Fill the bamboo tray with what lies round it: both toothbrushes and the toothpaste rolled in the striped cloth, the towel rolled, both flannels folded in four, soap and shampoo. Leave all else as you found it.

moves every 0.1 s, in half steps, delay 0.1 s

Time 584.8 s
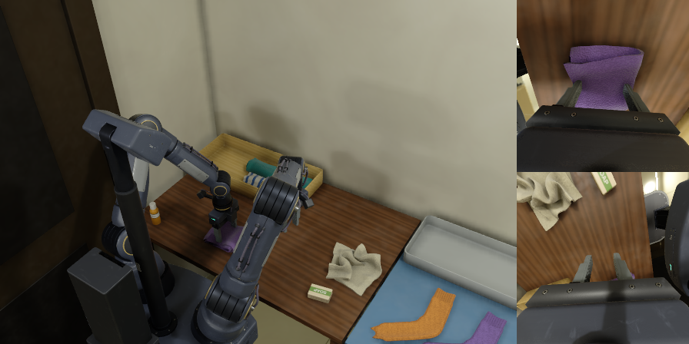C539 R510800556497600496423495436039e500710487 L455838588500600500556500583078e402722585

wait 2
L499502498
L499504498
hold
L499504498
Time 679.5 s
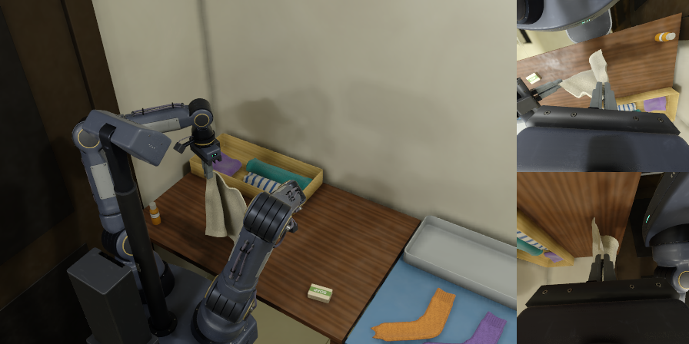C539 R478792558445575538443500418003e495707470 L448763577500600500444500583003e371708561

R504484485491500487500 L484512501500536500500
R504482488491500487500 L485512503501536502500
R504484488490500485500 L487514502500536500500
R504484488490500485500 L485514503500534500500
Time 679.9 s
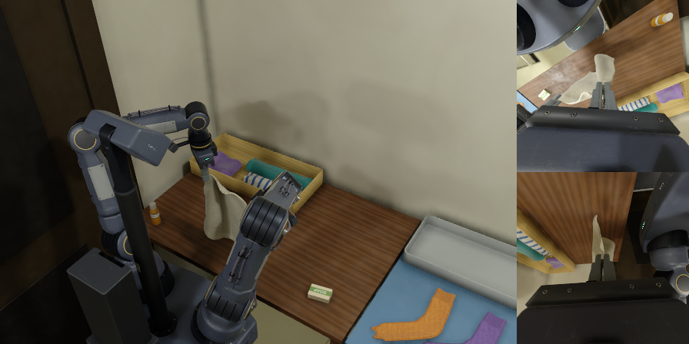C539 R480788555453582533443500418003e493707467 L445766578500600500467500595003e369708560

R502484489491500487500 L484512501500534500500
R502484489491500487500 L487510502500532500500
R500486490491500487500 L488510501500530500500
R500486490491500487500 L488510501500530500500
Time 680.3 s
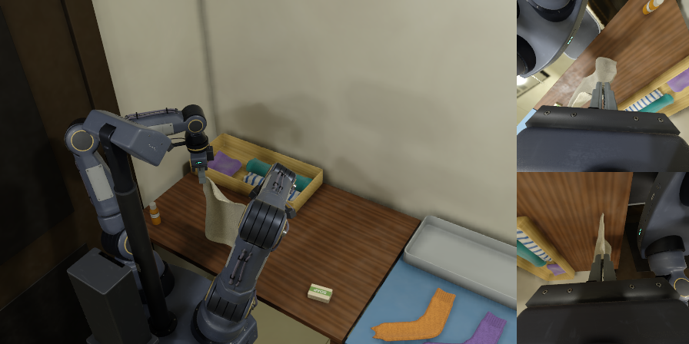C539 R481785553461588527443500418003e492707465 L442769578500600499491501600003e367708558

R499486491491500487500 L487510502500530500500
R499486491491500487500 L487508502502528499500
R499486491490500485500 L488508501502528499500
R499488491490500485500 L488510501500530500500
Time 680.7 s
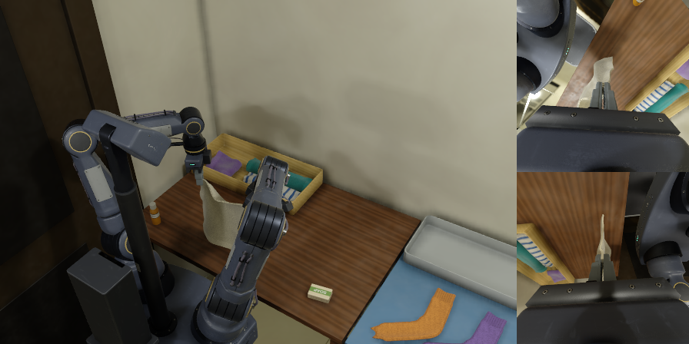C539 R481783552470593521443500418003e492707464 L440771579500600500512500599003e365708557

R499488491490500485500 L487510502500530500500
R498486494490500485500 L487510502500528500500
R497486492489500484500 L488508501500528500500
R500488493491500484500 L488508501500526500500
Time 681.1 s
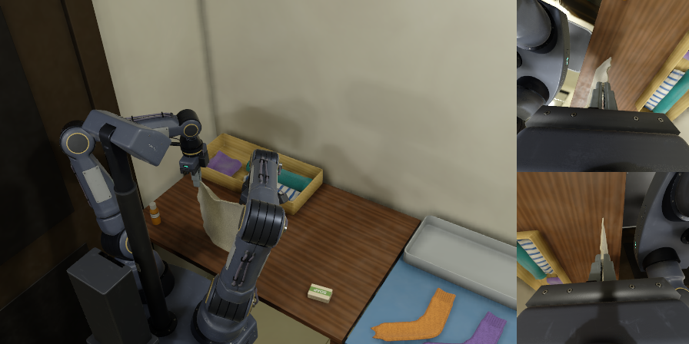C539 R481780550480597514443500418003e492707466 L437773580500600500532500595003e363708555

R500488493493500486500 L490508500500524500500
R498488494491500487500 L490508500500522500500
R498490494492500488500 L493506500500520500500
R498494494493500490500 L494504502500516500500
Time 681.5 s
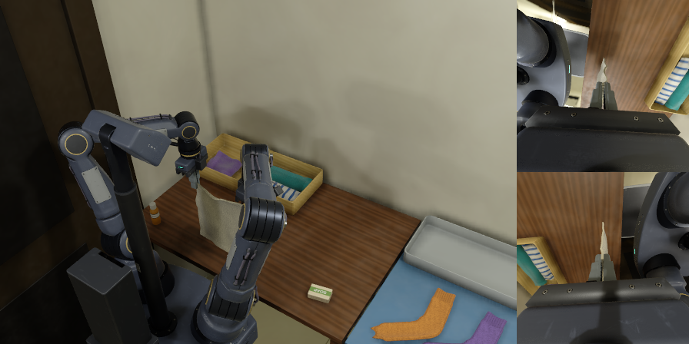C539 R481778549491599507443501418003e492707468 L436775580500600499548501588003e363708554

L494502499500512500500
R499496498498500497500 L496500498502508499500
hold
L499500498
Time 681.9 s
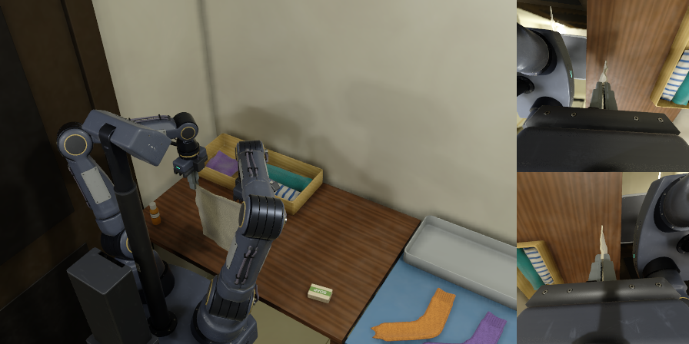C539 R481777549496600504443501418003e492707470 L435776580500600500556500583003e362708553

hold
hold
hold
hold
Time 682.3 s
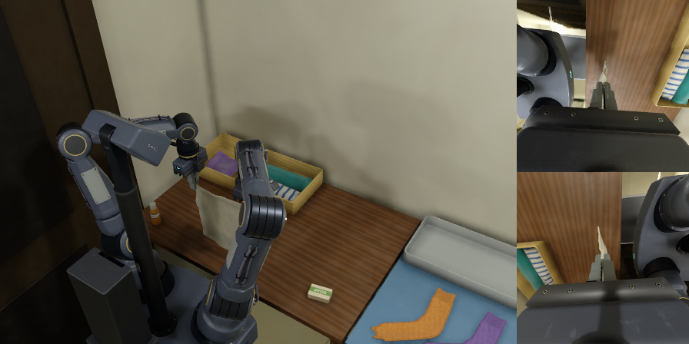C539 R481777549496600503443501418003e492706470 L435776580500600500557500583003e362708553

hold
hold
hold
hold
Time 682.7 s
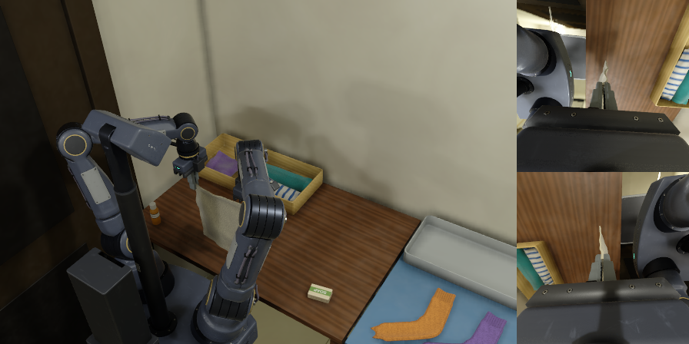C539 R481777549496600503443501418003e492706470 L435776580500600500556500583003e362708553

hold
hold
hold
hold
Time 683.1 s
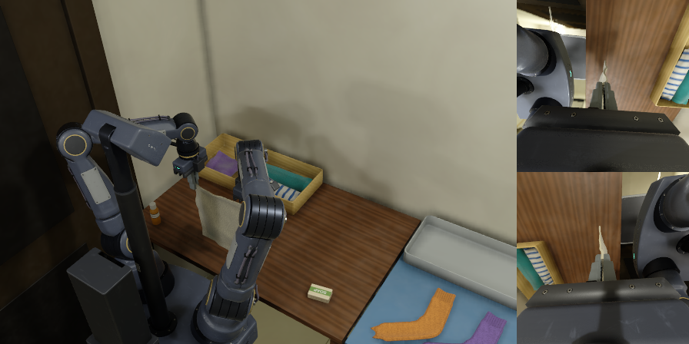C539 R481777549496600503443501418003e492706470 L435776580500600500556500583003e362708553

hold
hold
hold
hold
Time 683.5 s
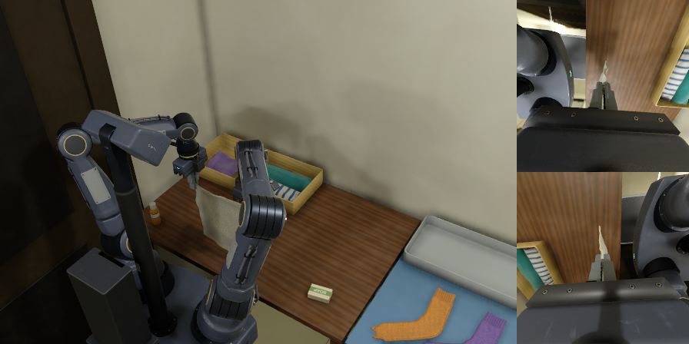C539 R481777549496600503443501418003e492706470 L435776580500600500556500583003e362708553

hold
R499504498 L499502498
R499510498 L500508500501500502500
R502518499 L498516501502500503500
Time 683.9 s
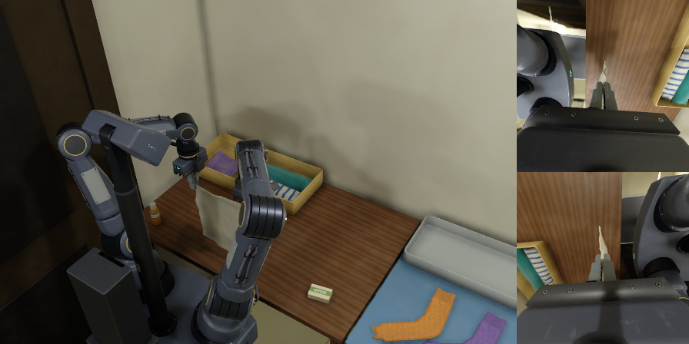C539 R481777549496600504443501418003e492706470 L435776580500600500556500583003e362708553

R502522499 L501520502502502503500
R503524501 L501522502502502503500
R501524502 L502522503
R502522503 L501522504501500502500
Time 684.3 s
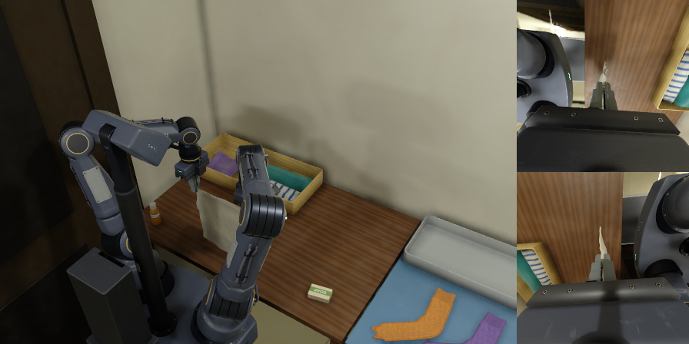C539 R481781549496600503443500418003e492706471 L435780581498600501557500582003e363708555

R502520503 L503522505
R505520507 L503520505
R506520508 L505518507
R508518512 L508518512
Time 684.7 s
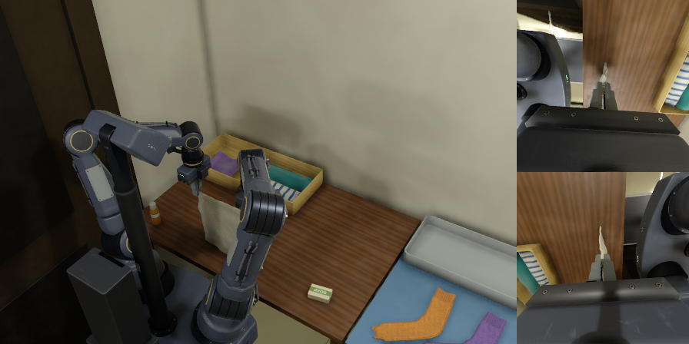C539 R482786550496600503443500418003e493706473 L436785582497600501557501582003e365708558

R511516512 L510518515
R513516518 L513516518
R515514521 L515514521
R516514523 L516516523
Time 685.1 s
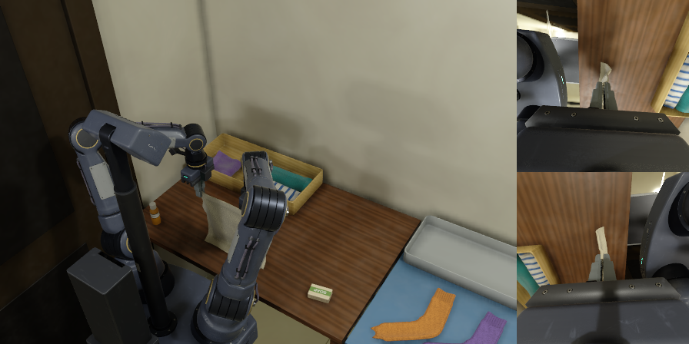C539 R484790554496600503443500418003e494707478 L438789586497600501557501582003e368709562

R518518522 L518518522
R516520520 L515518521
R515520521 L515520521
R514522520 L514522520e516512530
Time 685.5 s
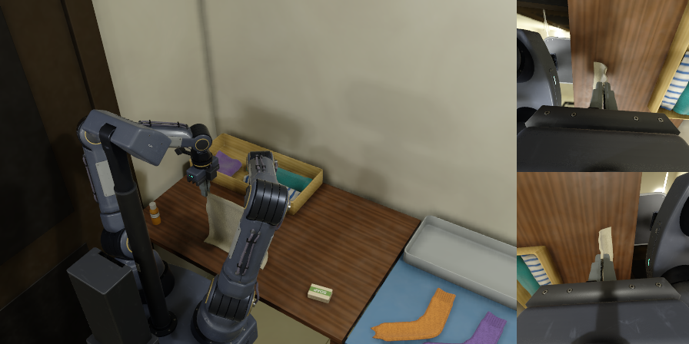C539 R488794559496600503443500418003e495707484 L441793591497600501557501582003e372710567

R514524520 L513524518
R514526520 L513526518
R514526520 L514526520
R515526519 L515526521
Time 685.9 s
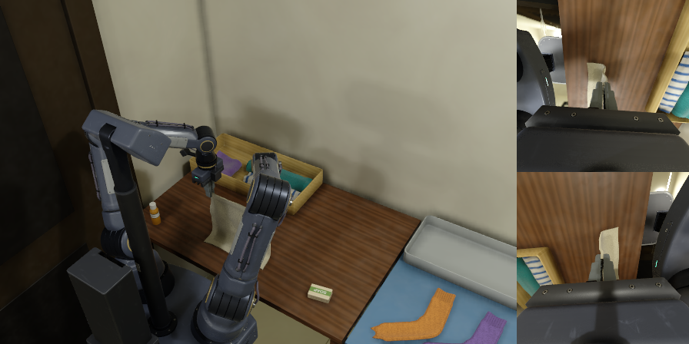C539 R491799563496600503443500418003e496709490 L444798595497600501557501582003e376712573

R516528520 L515528521
R516530523 L516532523
R518532526 L517532525
R519536528e505514545 L519534528
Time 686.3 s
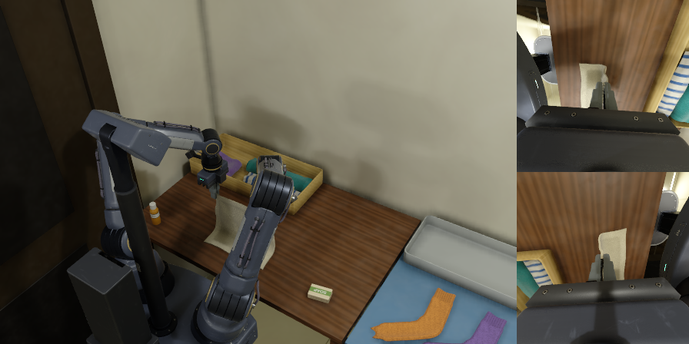C539 R494805568496600503443500418003e498711496 L448804600497600501557501582003e380715579

R521538530 L521538530
R519534528 L521536530
R520532525 L519532524
R514522517 L514522517
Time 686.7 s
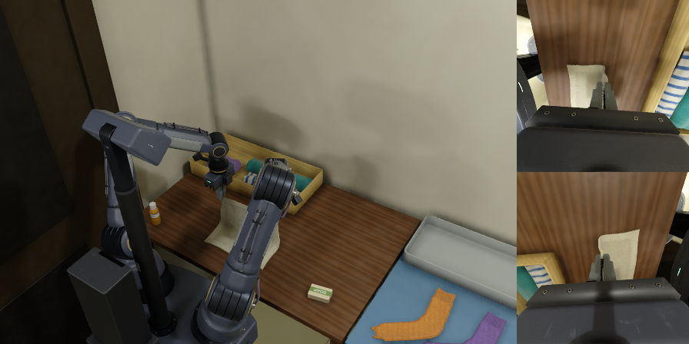C539 R499813574496600503443500418003e500714505 L452812606497600501557501582003e386719585

R508516512 L508516512
L503506505
R500502500
hold
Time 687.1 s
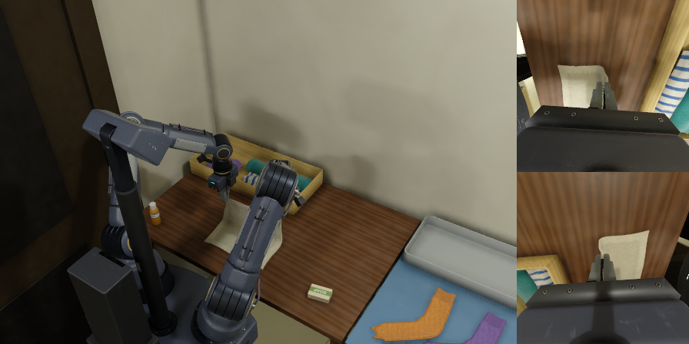C539 R501817577496600503443500418003e501716509 L454816609497600501557500582003e389722588

hold
hold
hold
hold
L501498497
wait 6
R499500496497500499500 L497502495
R497502492 L494504492499502498500
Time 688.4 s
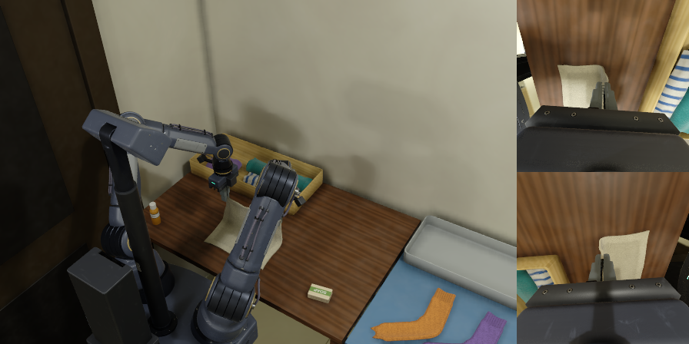C539 R501817577496600503443501418003e501716509 L455816609497600502557500582003e389722588

R496504488 L492506488498502497500
R495506486499500498500 L491508484498500497500
R493508483 L489512481498500497500
R493510483 L489514481
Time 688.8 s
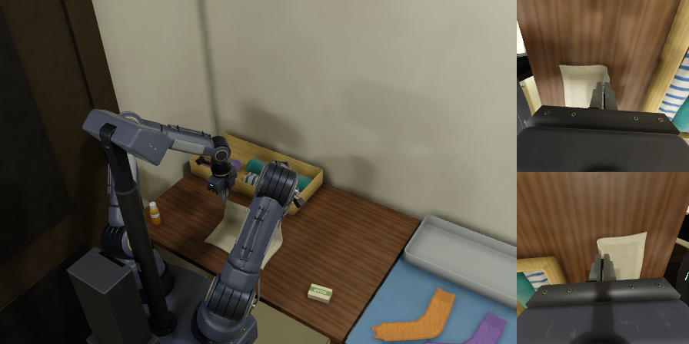C539 R500818576496600502443499418003e501716509 L453817607499600500557500582003e388721588

R492512481 L487514482
R489512481 L486514480
R485514479 L484516480
R485516479 L485516479
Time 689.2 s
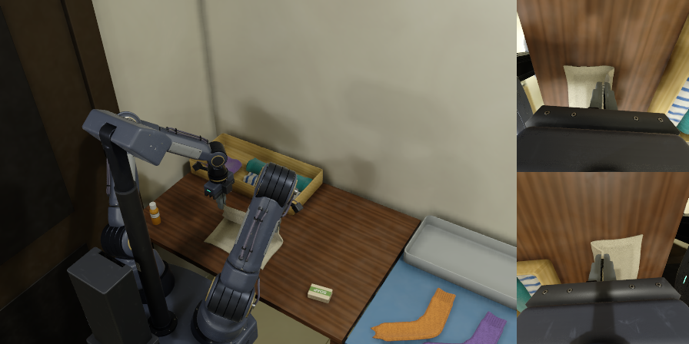C539 R498821572497600502443499418003e500715508 L451821604500600500557500582003e386721587

R485518479 L485516479
R485518479 L485518479
R487518477 L485518479
R488516479 L486516480
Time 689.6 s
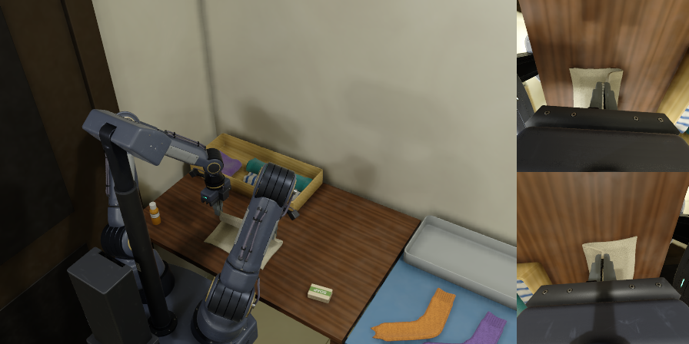C539 R495824568497600502443499418003e500715508 L448824599500600500557500582003e386720586

R486516480 L486514480
R486514480 L487514482
R486516480 L487516482
R489516481 L487518482
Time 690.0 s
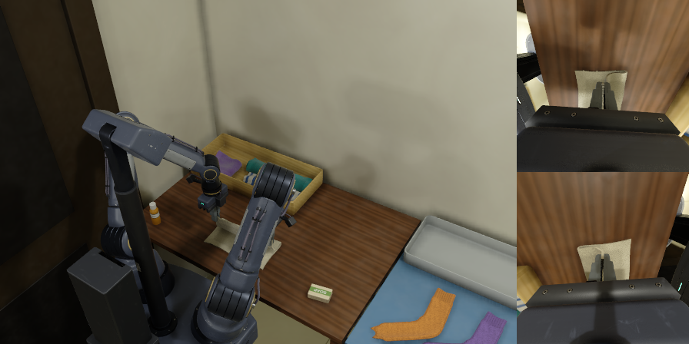C539 R493828564497600502443499418003e499714507 L445828596500600500557500582003e386720586

R487518482 L487518482
R487520482 L487518482
R489520481 L486520480
R489518481 L487520482
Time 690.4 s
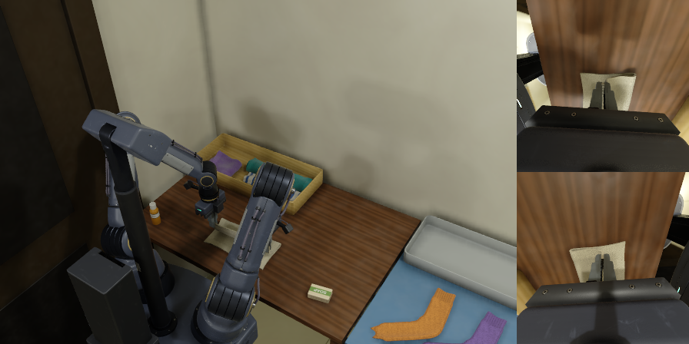C539 R490832561497600502443499418003e499715508 L443832592500600500557500582003e386720586

R489516484 L489516484
R490514485 L491512487
R492510488 L492510488
R495508489 L493510490
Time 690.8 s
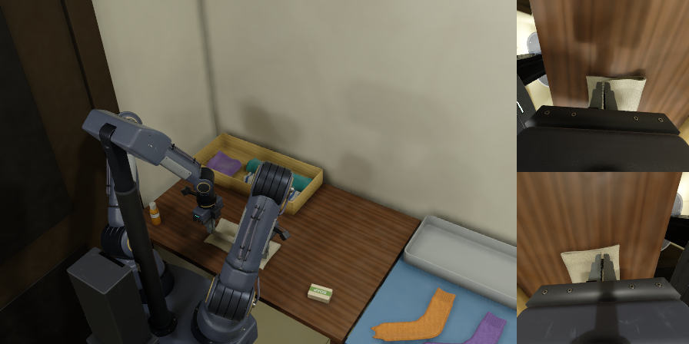C539 R488836558497600501443499418003e498715510 L441836589500600500557500582003e387720586

R496510491 L494510492
R495510493 L494510492
R497508495 L497508495
R498506494 L497504495
